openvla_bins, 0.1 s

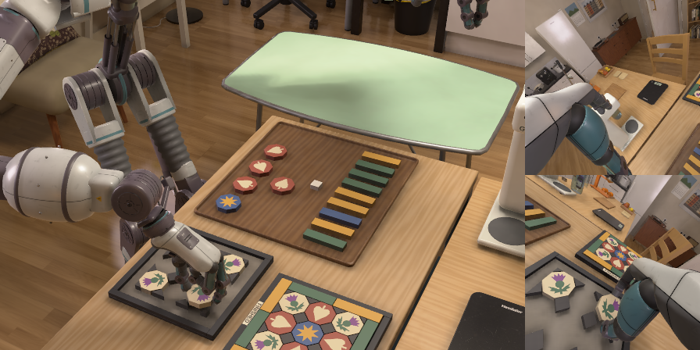R -125 237 1508, 2 81 59, 88 27 -39, 34, tips 22 20 153, 21 94 155, 9 55 79. L 379 -346 1531, 1 80 59, -65 -45 62, 119, tips 22 14 152, 30 -130 154, 6 -130 154. Camera 1135, -1 -80 -59

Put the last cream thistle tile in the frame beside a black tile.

128 129 129 129 129 128 40 128 128 128 128 128 128 128 128 128 128 128 128 128 128 128 255 128 128 128 128 128 128 128 128 128
